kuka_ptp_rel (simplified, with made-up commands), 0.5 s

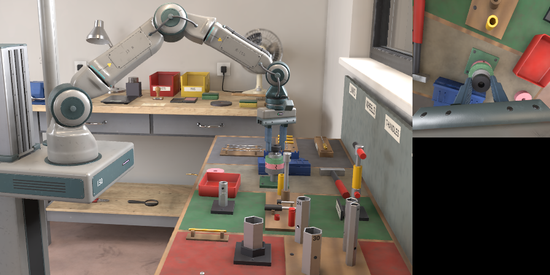R joints -35 48 -27 78 23 60 61, 639 192 122, 0 0 -100, -85 -53 0, 35. Torso joints 564. Base. Camera 755 -1314 522, -21 95 -24, 98 22 0

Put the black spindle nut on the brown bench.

PTP_REL {A1 6.84, A2 -1.77, A3 11.97, A4 -0.26, A5 -10.91, A6 -1.28, A7 -51.02}
GRIP(0.4)
